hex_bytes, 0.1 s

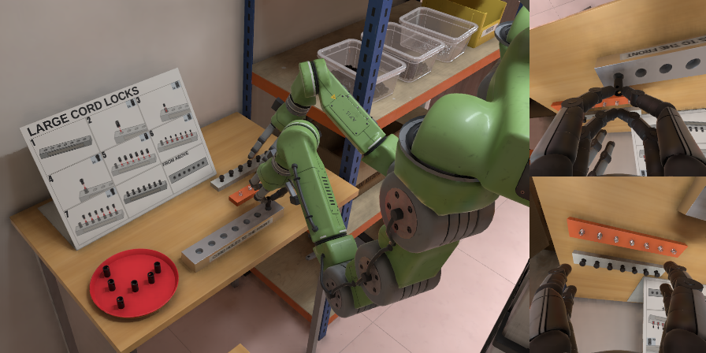R 58 838 1145, -33 92 21, -53 0 -85, 126, tips 18 -74 147, 18 74 147, -18 74 147, -18 -74 147. L 43 870 994, -22 89 40, -88 0 -48, 8, tips 18 13 147, 18 -12 147, -18 -6 145, -18 6 145. Base. Camera 943, 3 64 77, 100 -4 0

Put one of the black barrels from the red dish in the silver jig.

80080080080080080000080080080080080080080080080080080080080E7FB829800800800FFF800800800800800800800800800800800800800800800
